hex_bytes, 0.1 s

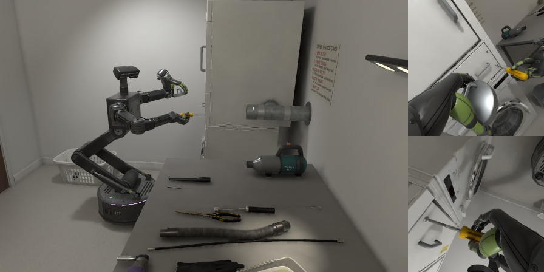R -114 595 2213, 43 -33 84, 1 93 36, 23, tips 14 28 124, 23 66 125, 6 66 126, -10 43 56, -22 41 51. L -192 469 2402, 30 95 -12, -88 32 34, 96, tips 15 14 121, 21 -108 122, 5 -109 125, -12 -106 122, -28 -106 100. Base. Camera 747, 1 33 95, 100 -2 0

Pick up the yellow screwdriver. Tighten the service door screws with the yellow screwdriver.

800800800800800800E96800800800800800800800800800800800800800800800800800800800800800079800800800800800800800800800800800800800800800800800800
